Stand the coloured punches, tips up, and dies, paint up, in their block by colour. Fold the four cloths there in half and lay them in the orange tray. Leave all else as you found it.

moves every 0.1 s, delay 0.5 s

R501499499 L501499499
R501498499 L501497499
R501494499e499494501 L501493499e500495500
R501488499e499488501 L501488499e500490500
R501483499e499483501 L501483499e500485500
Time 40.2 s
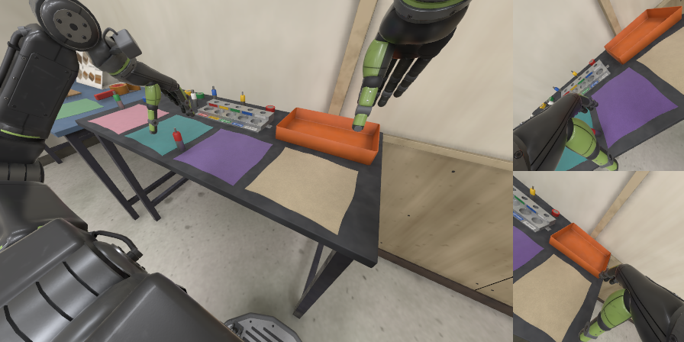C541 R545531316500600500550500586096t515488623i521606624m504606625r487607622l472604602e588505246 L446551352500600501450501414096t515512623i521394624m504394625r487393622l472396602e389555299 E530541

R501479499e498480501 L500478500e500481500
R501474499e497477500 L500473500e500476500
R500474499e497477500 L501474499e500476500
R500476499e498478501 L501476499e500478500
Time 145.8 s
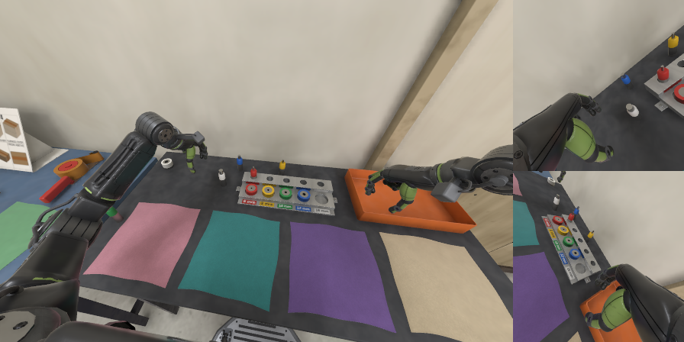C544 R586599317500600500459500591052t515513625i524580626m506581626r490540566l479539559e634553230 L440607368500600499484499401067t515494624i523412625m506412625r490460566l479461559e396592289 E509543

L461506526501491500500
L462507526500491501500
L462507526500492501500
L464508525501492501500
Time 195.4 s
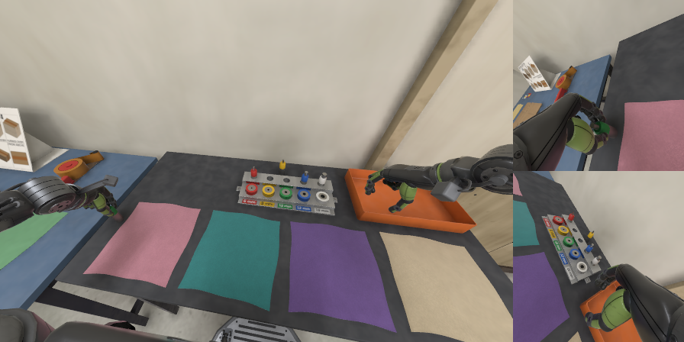C544 R587599318500600500459500591052t515513625i524580626m506581626r490540566l479539559e634554230 L377625326500600500552500415017t515471624i524440626m506437625r490460562l479460556e367555236 E509543

L501480499e500502494
L508473501501502500500e500503494
L518471502500504500500r500499499l500499499
L531477504500507500500
L541487507500510500500
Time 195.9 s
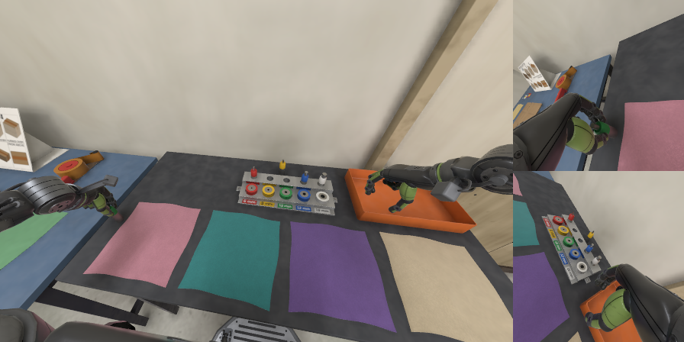C544 R587599318500600500459500591052t515513625i524580626m506581626r490540566l479539559e634553230 L377624326500600499553500415017t515471625i524440626m506437625r490460559l479460553e367554236 E509543

L546493508500511500500r500499499
L546494507500511500500
L546494507500511500500
L546493507500511500500
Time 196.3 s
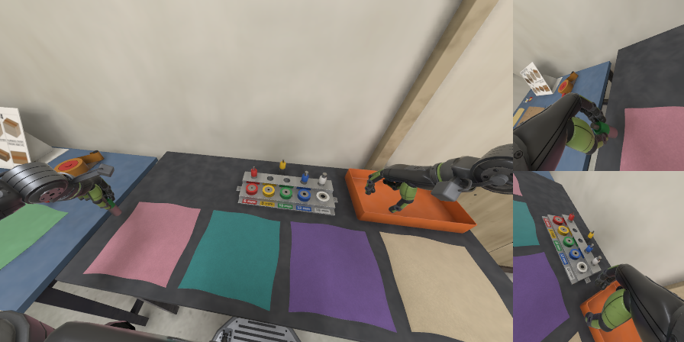C543 R587598318500600500459500591052t515513625i524580626m506581626r490540566l479539559e634553230 L384613328500600500548500412017t515471625i524440626m506437625r490458557l478459552e367555236 E509543

L546494507500511499500
L546494507500511499500
L546494506500511500500
L546493506500511500500
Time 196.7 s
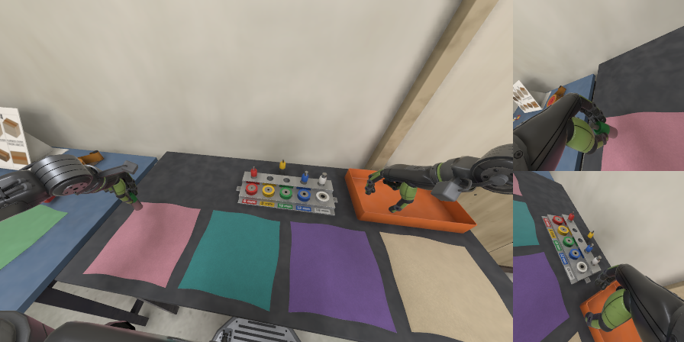C544 R587599318500600500459500591052t515513625i524580626m506581626r490540566l479539559e634553230 L403611331499600500532500405017t515471625i524440626m506437625r490458556l478459551e368556246 E509543

L546493507500511499500e512501537
L546493507500510499500
L545493507501510500500
L545494506501511500500
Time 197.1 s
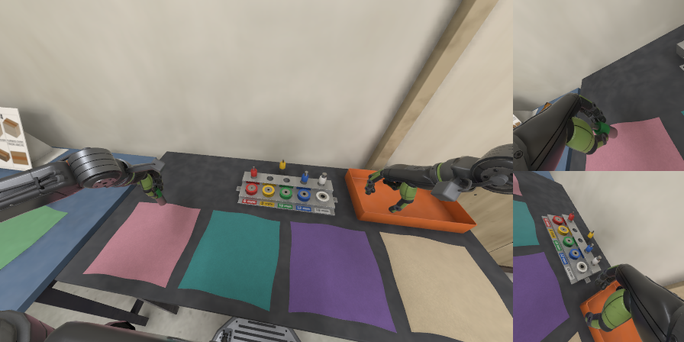C544 R587599318500600500459500591052t515513625i524580626m506581626r490540566l479539559e634553230 L423609335500600500516500401017t515471625i524440626m506437625r490458556l478459551e370559260 E509543

L546493506500511500500
L546493506500511500500
L545495507500511499500
L545497509500510499500t503478493i497512496r499499499l500500499e530500532
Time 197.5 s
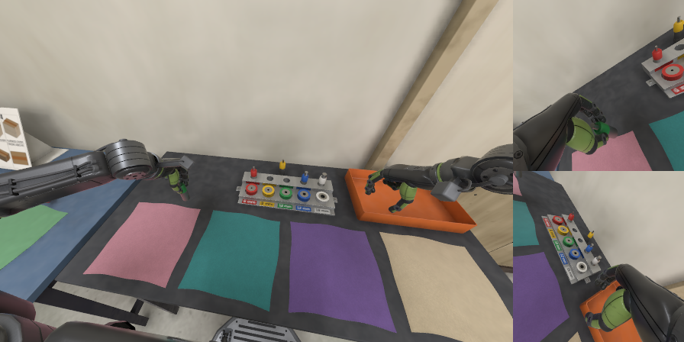C544 R586599318500600500459500591052t515513625i524580626m506581626r490540566l479539559e634553230 L443607338500600500501500400017t515471625i524440626m506437625r490458556l478459551e377560276 E509543

L545498509500510500500e532498531
L545498509501511500500
L545497509501511500500
L544498509500510500500
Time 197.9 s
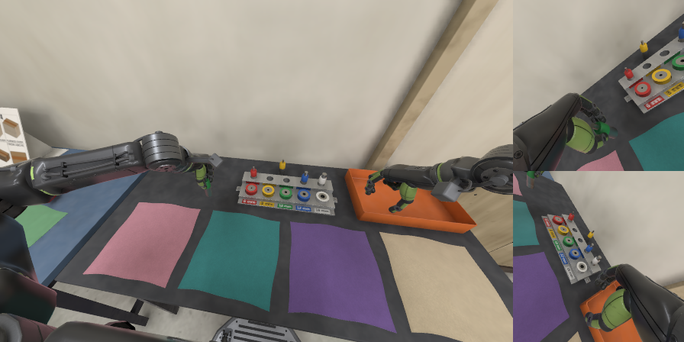C544 R586599317500600500459500591052t515513625i524580626m506581626r490540566l479539559e634553230 L462605342500600500484500401017t515471625i524440626m506437625r490458556l478459551e387561291 E509543

L544498510500510499500
L545498510501510499500
L544498509501510500500e537498517
L544498509501510500500e539498515
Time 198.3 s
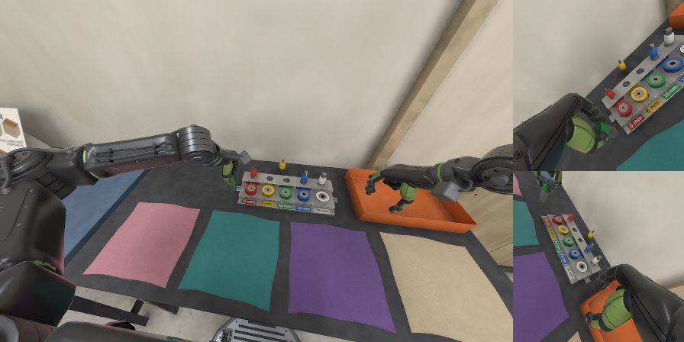C544 R586599317500600500459500591052t515513625i524580626m506581626r490540566l479539559e633553230 L482605347499600500469499405017t515471625i523440626m506437625r490457555l478458550e401561303 E509543

L544498509500510500500e540498513
L544498509500510499500
L539499514501509499500
L534499521501507500500
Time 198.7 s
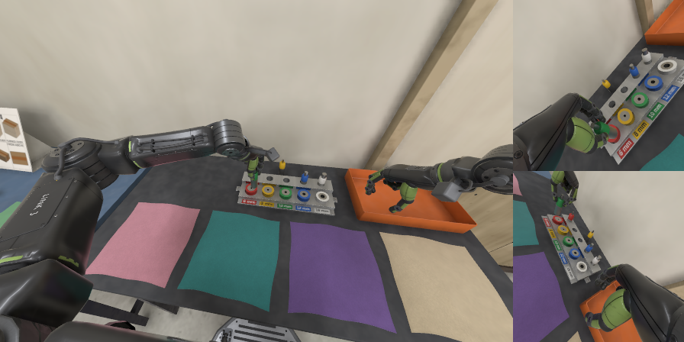C544 R586599317500600500459500591052t515513625i524580626m506581626r490540566l479539559e633553229 L502605352499600500455499411017t515471625i523440626m506437625r490457555l478458550e417561311 E509543

L525506526500504500500
L517512527
L508517518
L501517507
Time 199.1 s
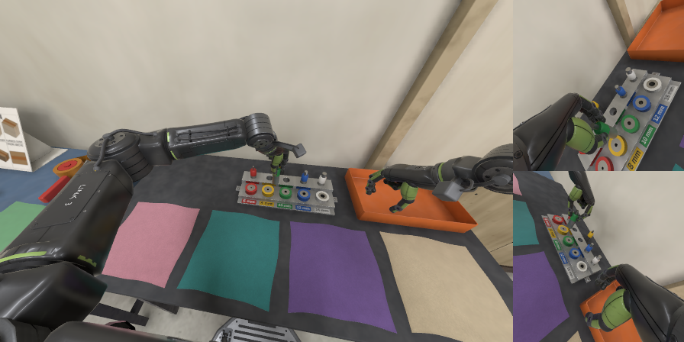C544 R586598317500600500459500591052t515513625i524580626m506581626r490540566l479539559e633553229 L520605357499600500442499418017t515471625i523440626m506437625r490457555l478458550e433561316 E509543

L498511501
hold
hold
hold
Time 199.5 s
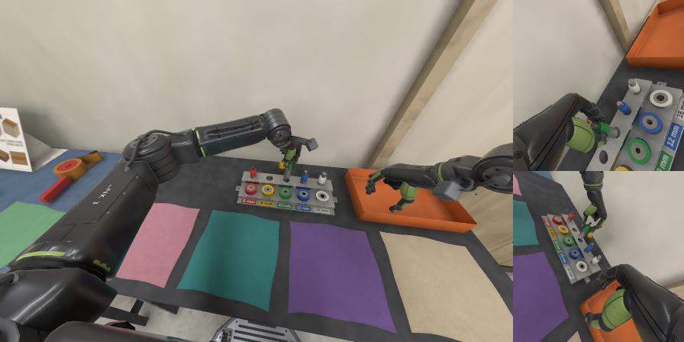C544 R586598317500600500459500591052t515513625i524580626m506581626r490540566l479539559e633553229 L529610367498600499439499421017t515471625i523440626m506437625r490457555l478458550e445564317 E509543

hold
hold
L497498499
hold
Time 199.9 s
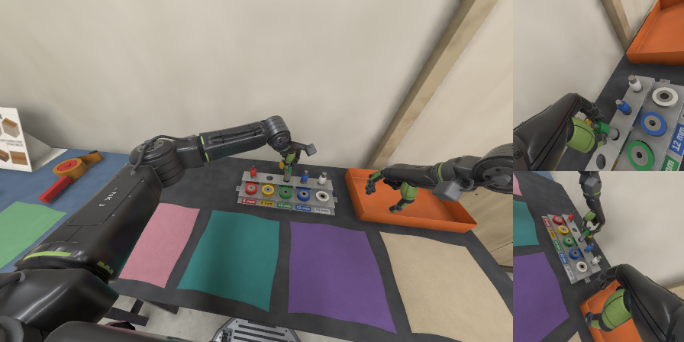C544 R586598317500600500459500591052t515513625i524580626m506581626r490540566l479539559e633553229 L529613368499600500439499420017t515471625i523440626m506437625r490457555l478458550e446566317 E509543

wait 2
L499498498t501478492i498513495
L499499497
L499502498
L499504499
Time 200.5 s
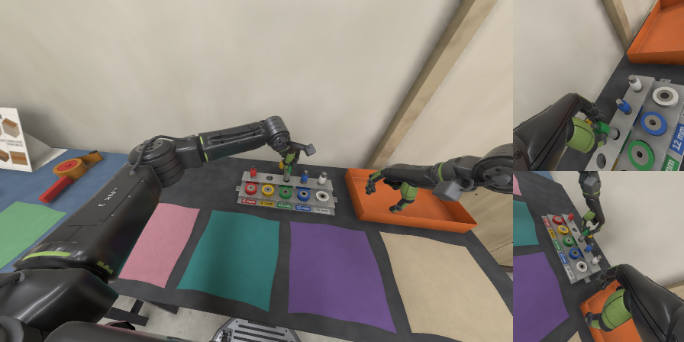C544 R586598317500600500459500591052t515513625i524580626m506581626r490540566l479539559e633553229 L528613368499600500439499420017t515471625i523440626m506437625r490457555l478458550e445566316 E509543

L499505499
L499504498e502500500
L498502498e501499500
Le501499500
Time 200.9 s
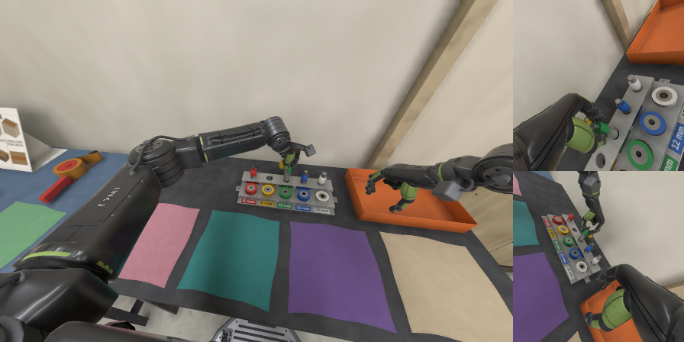C544 R586598317500600500459500591052t515513625i524580626m506581626r490540566l479539559e633553229 L528614368499600500439499420017t515471624i524440626m506437625r490457555l478458550e445566316 E509543

hold
hold
L499501499
L499505499
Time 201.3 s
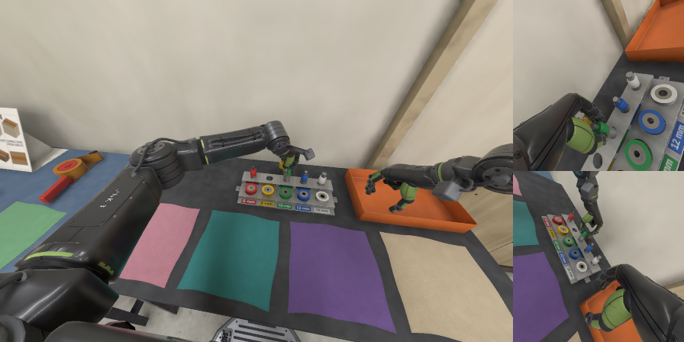C544 R586599317500600500459500591052t515513625i524580626m506581626r490540566l479539559e633553229 L528617368499600500439499420017t515471624i524440626m506437625r490457555l478458550e445567316 E509543

L499507499
L499507499
L499507499
L499506499
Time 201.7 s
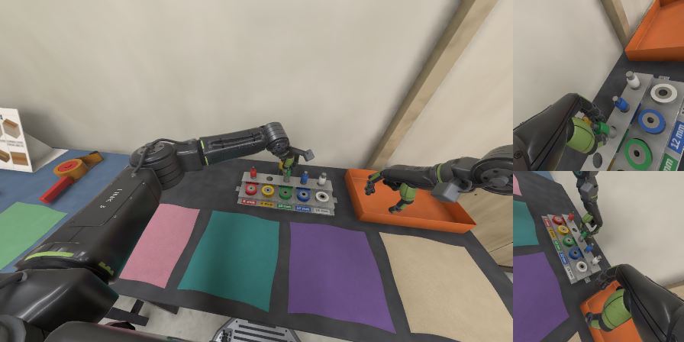C544 R586599317500600500459500591052t515513625i524580626m506581626r490540566l479539559e633553229 L528618368499600500439499420017t514471624i524440626m506437625r490457555l478458550e445568316 E509543

L499502499
L499499499
hold
hold
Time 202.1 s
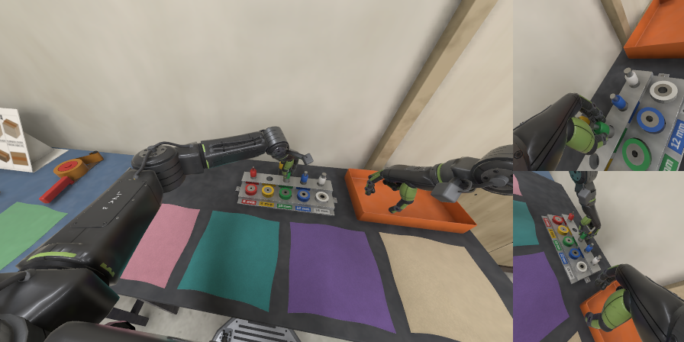C544 R586599317500600500459500591052t515513625i524580626m506581626r490540566l479539559e633553229 L528622368498600500439499420017t514471624i524440626m506437625r490457555l478458550e445570316 E509543

L499499499t501489497i499506498m500505498
Lt501500500i500501500m500501500
Lt500502500i500498500m500498500
Lt500503500i500496500m500495500
Lt500509500i501486500m500489500r500501502l500501501
Lt500511499i500486499m500490500r501504504l501502505
Lt500506500i500490500r500501505l501501504
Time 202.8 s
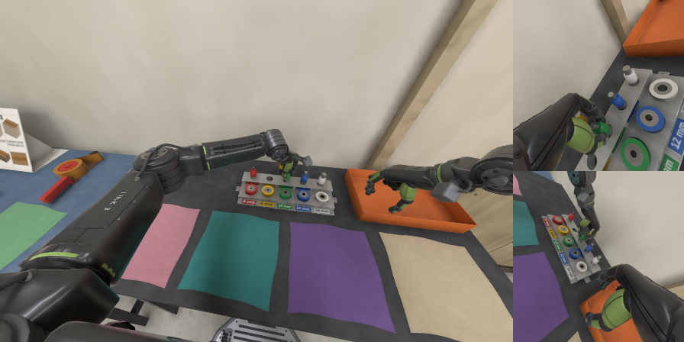C544 R586599317500600500459500591052t515513625i524580626m506581626r490540566l479539559e633553230 L528623368499600500439499420018t514471624i524440626m506437625r490457555l478458550e445570316 E509543

Lt500501500i499497500r500501503l501502504
Lr500499505l501501504
Ll500501504
Ll500499503
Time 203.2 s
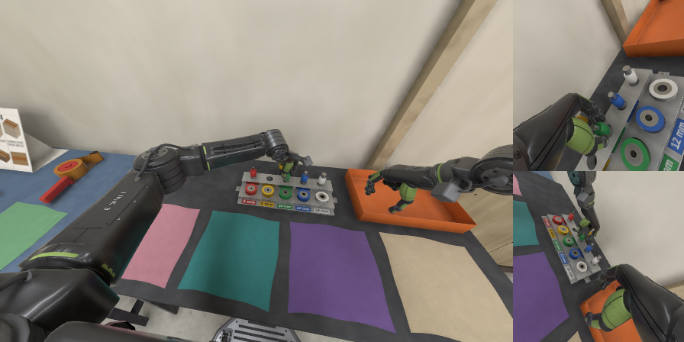C544 R586599317500600500459500591052t515513625i524580626m506581626r490540566l479539559e633554230 L528623368499600500439499420032t515478625i524431626m506430625r490458556l478459551e445570316 E509543

Lr500500502l500500502
hold
Lm501500500
L499499499r500501501
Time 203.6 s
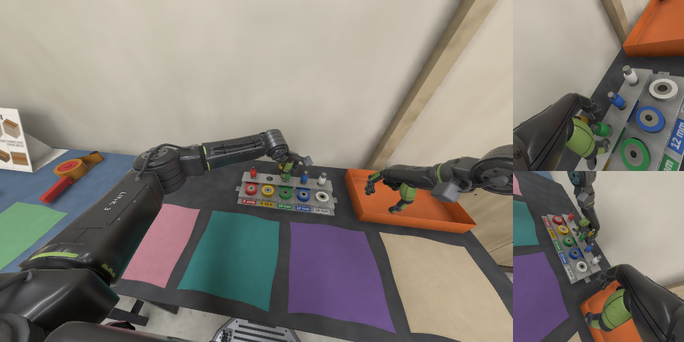C544 R586599317500600500459500591052t515513625i524580626m506581626r490540566l479539559e633554230 L528623368498600500439499420041t515481624i523425626m506425625r490459562l479461557e445570316 E509543

L499495499t500504500i500495500m500495500
L499488499m500495500
L499480499
L498473499
L498471502
L497474506500499500500e504483502
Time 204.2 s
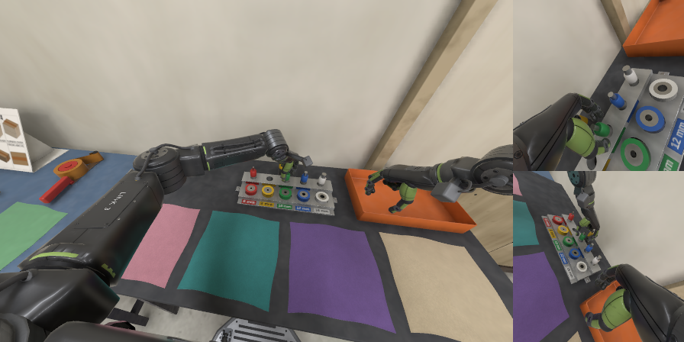C544 R586599317500600500459500591052t515513625i524580626m506581626r490540566l479539559e633554230 L528623368498600500439499420041t515481624i523425626m507425625r490460566l478461560e445570316 E509543

L497482513500497500500e508489501
L495490522500496499500e511494501
L494496528500496499500e514499500
L494497530500496499500e518499500
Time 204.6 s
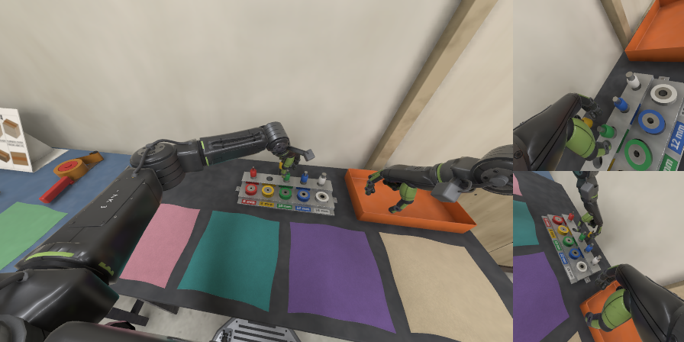C544 R586599317500600500459500591052t515513625i524580626m506581626r490540566l479539559e633553229 L528614368499600500439500420049t514485624i523421626m506421625r490460566l478461560e445566317 E509543

L495501526500496499500
L495507521500496500500
L497511512
L498513504
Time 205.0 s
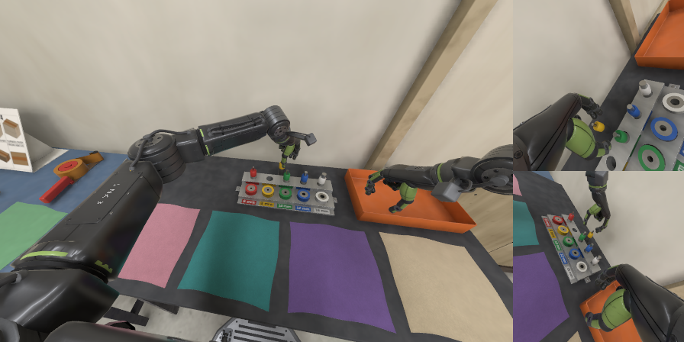C544 R586599317500600500459500591052t515513625i524580626m506581626r490540566l479539559e633553230 L527607376499600500443500418049t514485624i523421626m506421625r490460566l478461560e449562317 E509543

L498510500
hold
L499500499
hold
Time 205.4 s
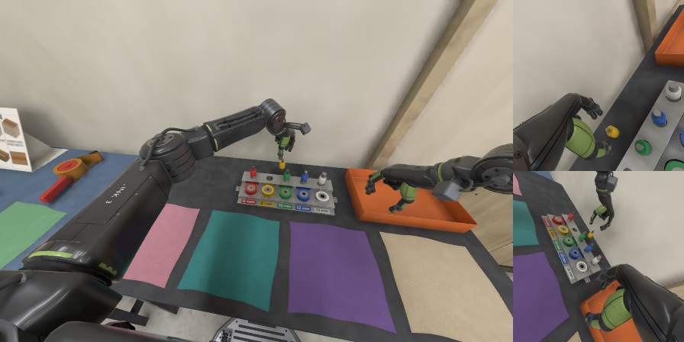C544 R586598317500600500459500591052t515513625i524580626m506581626r490540566l479539559e633553229 L525608386500600499448499415049t514485624i523421626m506421625r490460566l478461560e455563316 E509543

hold
hold
L499502498
L498506498
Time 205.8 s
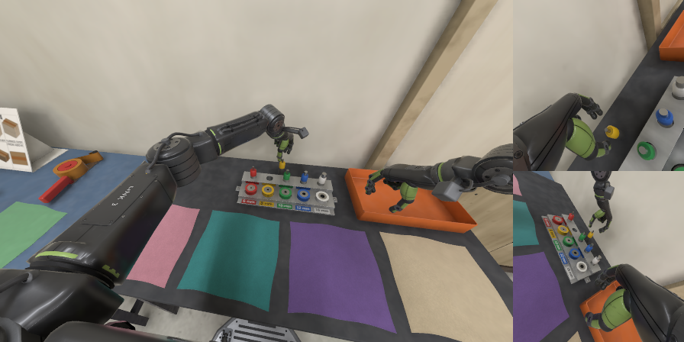C544 R586598317500600500459500591052t515513625i524580626m506581626r490540566l479539559e633553229 L525612387500600500448500415049t514485624i523421626m506421625r490460566l478461560e455564316 E509543

L498510499
L498511499
L499512498
L499513499
L499513499
L499512499
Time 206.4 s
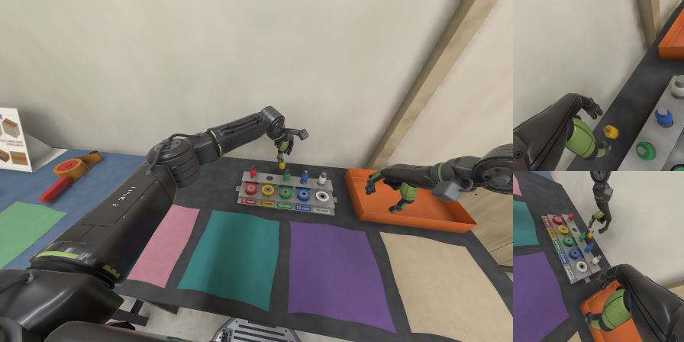C544 R586598317500600500459500591052t515513625i524580626m506581626r490540566l479539559e633553229 L525614387500600500448499415049t514485624i523421626m506421625r490460566l478461560e455566316 E509543

L499510499
L498507499
hold
hold
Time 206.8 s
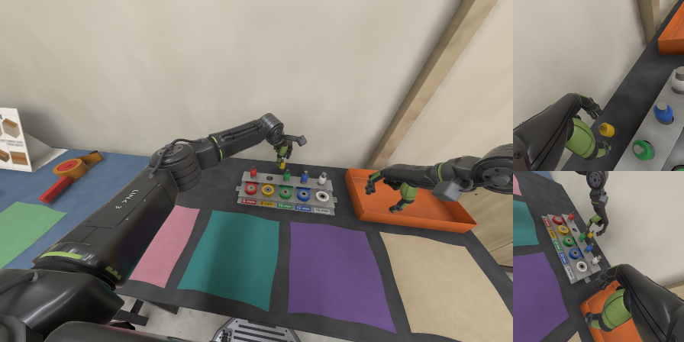C544 R586598317500600500459500591052t515513625i524580626m506581626r490540566l479539559e633553229 L525620387500600500448499415049t514485624i523421626m506421625r490460566l478461560e456569315 E509543

hold
Lt501494500i500505500m500505500
hold
Lt500494500i500506500m500505500
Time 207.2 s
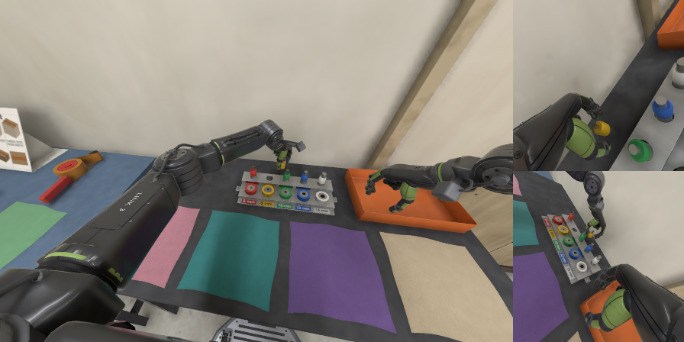C544 R586598317500600500459500591052t515513625i524580626m506581626r490540566l479539559e633553229 L525625387499600500448499415049t514485624i523421626m506421625r490460566l478461560e456571315 E509543

Lt500495500i500506500m500505500
Lt500496500i500506500m500505500
Lt500496500i500506500m500505500
Lt500496500i500507500m500505500
Lt500496500i500507500m500505500
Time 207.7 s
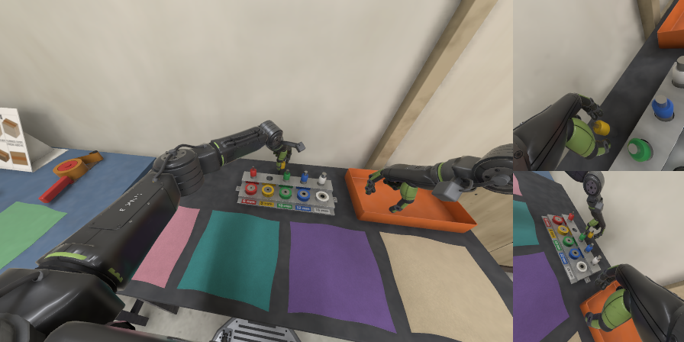C544 R586598317500600500459500591052t515513625i524580626m506581626r490540566l479539559e633553229 L525625387499600500448500415040t515480625i523425626m506425625r490460566l478461560e456571315 E509543

Lt500495500i500507500m500505500
Lt500495500i500507500m500505500
Lt500500499i500502499m500505500
Lm500505500
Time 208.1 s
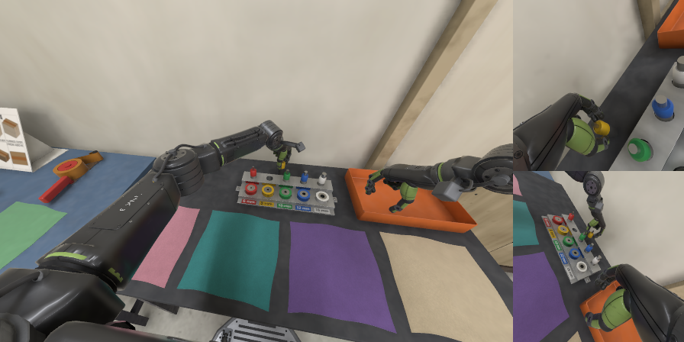C544 R586598317500600500459500591052t515513625i524580626m506581626r490540566l479539559e633553229 L525625387499600500448500415029t515475625i523432626m506431625r490460566l478461560e456571315 E509543

Lt500496499i500505498m500501499
Lt501487497i499509498m500503498r500500499l500499499
Lt502480495i498511497m500505497r500500497l501500497
Ll501499497
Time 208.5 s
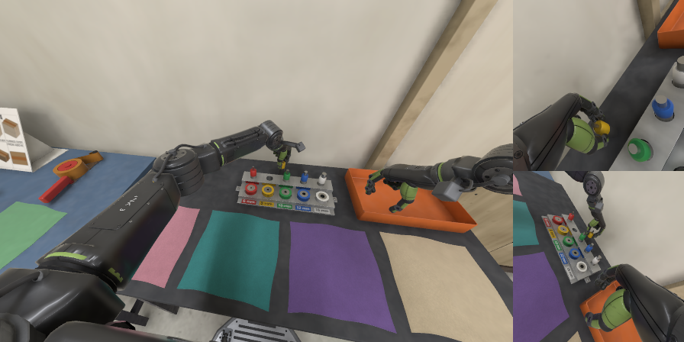C544 R586598317500600500459500591052t515513625i524580626m506581626r490540566l479539559e633553229 L525625387500600500448500415021t515473625i524438627m506437626r490460566l478461560e456571315 E509543

Li498511497m499506498r500500497
Lm499507497r500500497l501499497
Lt502482495
L499499499i498512496r500500497
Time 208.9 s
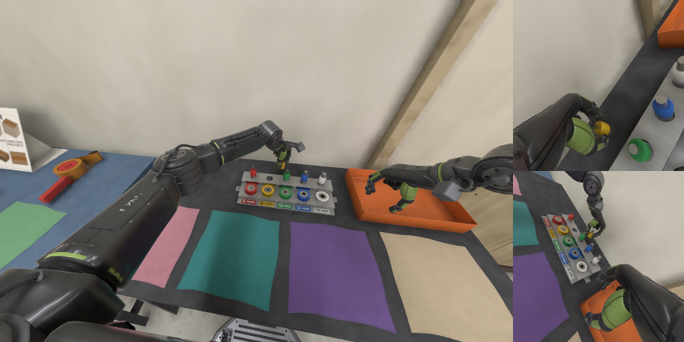C544 R586598317500600500459500591052t515513625i524580626m506581626r490540566l479539559e633553229 L525625387500600500448500415019t515472624i525439626m506438625r490460565l478461559e456571315 E509543

Lt502481494i497512496r500500497l500500498
L499495499t502480494m500507497l500500498
L499489499i497512496r500499498l500500498
L499480499t503479494i497513496m500508497r500499498l500499498
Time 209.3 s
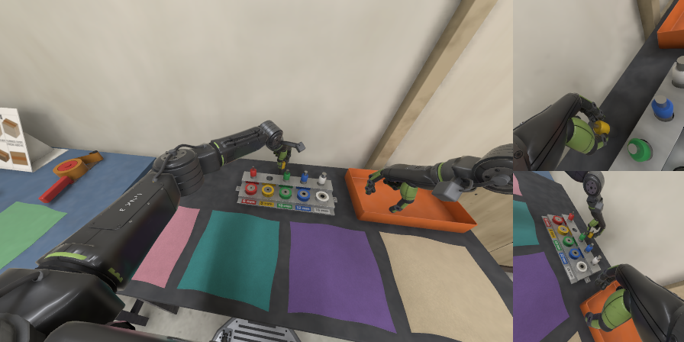C544 R586598317500600500459500591052t515513625i524580626m506581626r490540566l479539559e633553229 L525625387500600500448500415018t515471624i525439626m506439625r490460561l479460555e456571315 E509543

L499472498t503477493i497514495m500509496
L498467498r499499499
L498468497l500499499e498483501
L494475494r499498499e493486502
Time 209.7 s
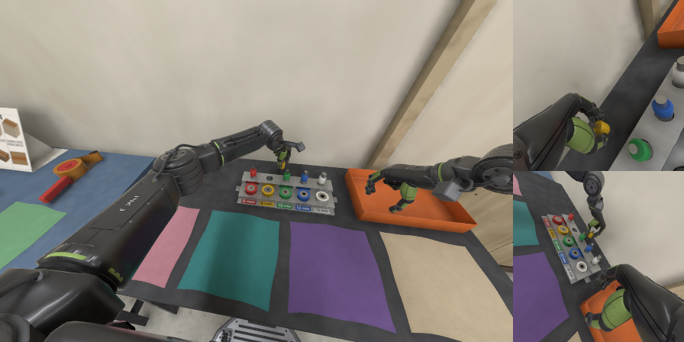C544 R586598317500600500459500591052t515513625i524580626m506581626r490540566l479539559e633553229 L525623387499600500448499415017t514471624i524439626m506439625r491460558l479460553e456570315 E509543

L489484488e481493501
L483492482e474496502
L480495478
L479495477
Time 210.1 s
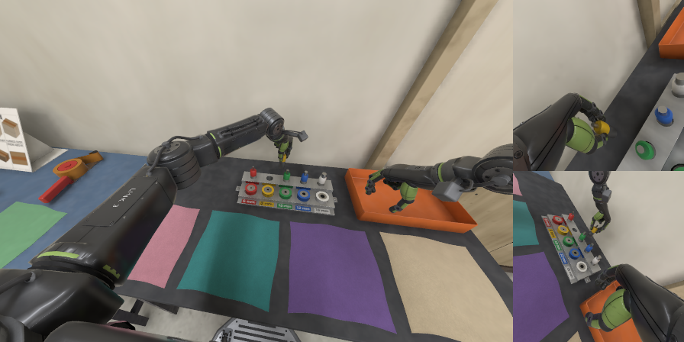C544 R586598317500600500459500591052t515513625i524580626m506581626r490540566l479539559e633553229 L525612386500600500448500415017t514471624i524439626m506439625r490459557l479459551e454565316 E509543

L479497477
L483501479
L487507484
L492512490
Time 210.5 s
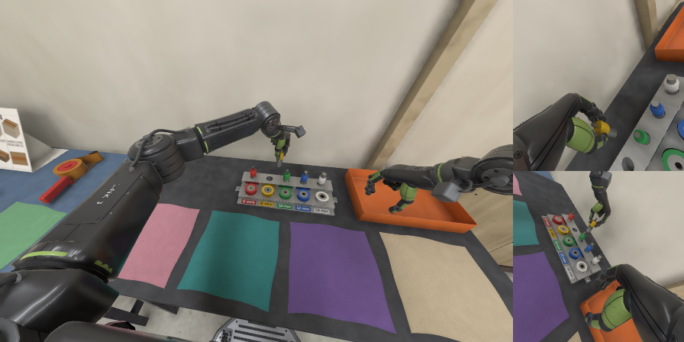C544 R586599317500600500459500591052t515513625i524580626m506581626r490540566l479539559e633553229 L518608378500600500448500415017t514471624i524439626m506439625r490457556l478458551e443562317 E509543

L496513495
L498509499
hold
hold
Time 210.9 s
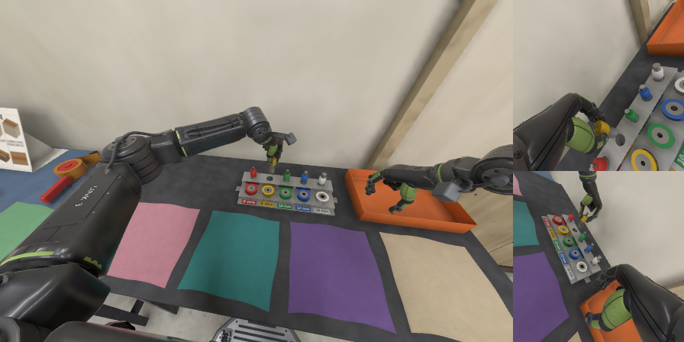C544 R586599317500600500459500591052t515513625i524580626m506581626r490540566l479539559e633553229 L512609371500600500448500415017t514471624i524439626m506439625r490457556l478458551e432564316 E509543

L499498498
hold
hold
L498499499499500499500
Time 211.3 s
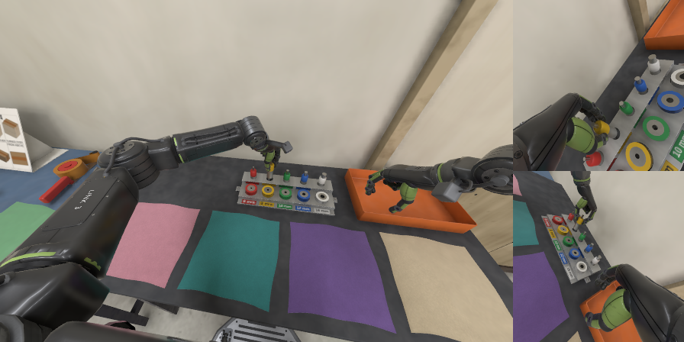C544 R586599317500600500459500591052t515513625i524580626m506581626r490540566l479539559e633553229 L511614370500600499448499415017t514471624i524439626m506439625r490457556l478458551e431566315 E509543

L498500499499500498500
L498501499499500498500
L498500499500500498500
hold
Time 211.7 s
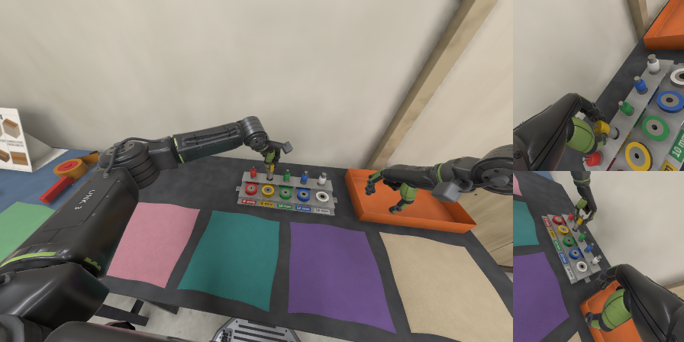C544 R586599317500600500459500591052t515513625i524580626m506581626r490540566l479539559e633553229 L511614370500600499448499415017t514471624i524439626m506439625r490457556l478458551e431566315 E509543

hold
hold
L500498499
L500499499t504478492i497515494
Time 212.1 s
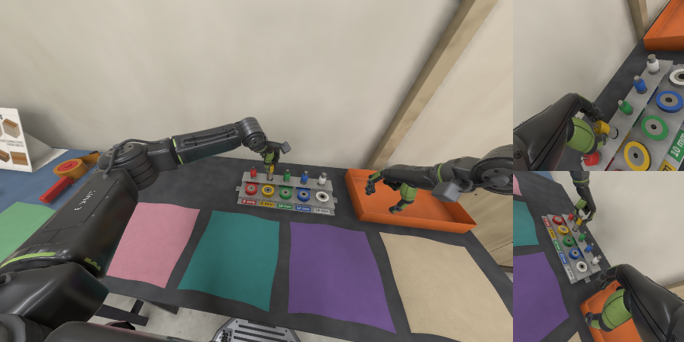C544 R586599317500600500459500591052t515513625i524580626m506581626r490540566l479539559e633553229 L511615370502600498448499415017t514471624i524439626m506439625r490457556l478458551e430567315 E509543

L499501499
L499503498
L499504498
L499504499
hold
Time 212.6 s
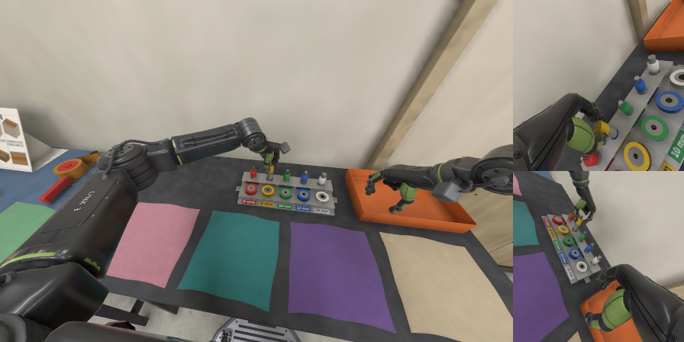C544 R586599317500600500459500591052t515513625i524580626m506581626r490540566l479539559e633553229 L511615370502600498448500415017t514471624i524439626m506439625r490457556l478458551e430567315 E509543

L499499499
hold
hold
L499502499
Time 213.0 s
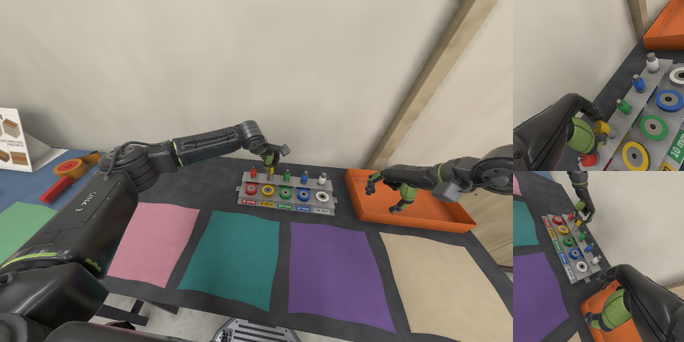C544 R586599317500600500459500591052t515513625i524580626m506581626r490540566l479539559e633553229 L511617370502600498448500415017t515471624i524439626m506439625r490457556l478458551e430569314 E509543

L499505499
L499507499
L499506499
L499507499
L499506499e501500500
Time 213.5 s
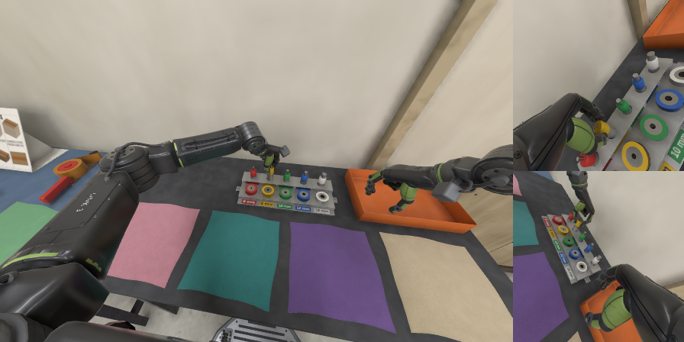C544 R586599317500600500459500591052t515513625i524580626m506581626r490540566l479539559e633553229 L511618370502600498448500415017t515471624i524439626m506439625r490457556l478458551e430569314 E509543

L499503499
hold
hold
L499499499t502483495i498512496m500506497
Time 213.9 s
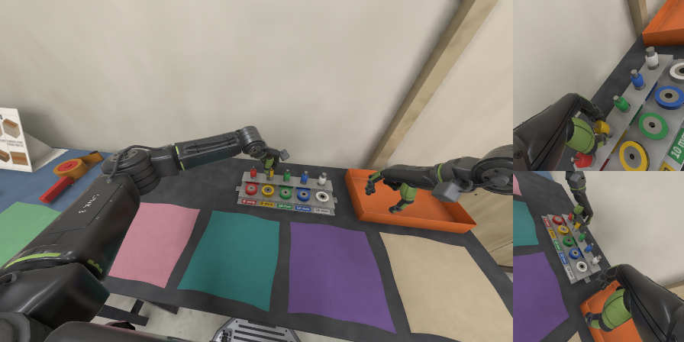C544 R586599317500600500459500591052t515513625i524580626m506581626r490540566l479539559e633553229 L511622370502600498448500415017t515471624i524439626m506439625r490457556l478458551e430571314 E509543

Lt501494499i499504499m500502499
Lt500501500i500499500m500499500
Lt500503500i500497500m500497500
Lt500505500i500495500m500495500
Lt500511500i500487499m500487500r500500503l500502504
